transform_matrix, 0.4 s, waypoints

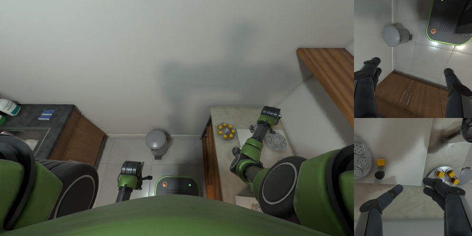R 485 -546 974, -2 9 -100, -20 97 10, 41, tips 0 -30 145, 12 28 147, -12 29 147. L 173 231 923, 28 9 -96, -96 -6 -28, 126, tips 0 75 145, 12 -74 147, -12 -74 147. Base. Camera 98 0 1791, 50 1 -87, 3 -100 0
right matrix: -0.979 -0.204 -0.017 0.485 -0.205 0.974 0.094 -0.546 -0.002 0.096 -0.995 0.974; gripper: 0.041; thumb: 0.000 -0.030 0.145; index: 0.012 0.028 0.147; middle: -0.012 0.029 0.147
left matrix: 0.088 -0.957 0.275 0.173 -0.994 -0.065 0.091 0.231 -0.070 -0.282 -0.957 0.923; gripper: 0.126; thumb: 0.000 0.075 0.145; index: 0.012 -0.074 0.147; middle: -0.012 -0.074 0.147
base: 0.000 0.000 0.000

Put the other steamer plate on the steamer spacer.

right matrix: -0.981 -0.192 -0.019 0.482 -0.193 0.977 0.095 -0.558 0.001 0.097 -0.995 0.980; gripper: 0.042; index: 0.012 0.029 0.147
left matrix: 0.088 -0.957 0.275 0.173 -0.994 -0.065 0.091 0.231 -0.070 -0.281 -0.957 0.923
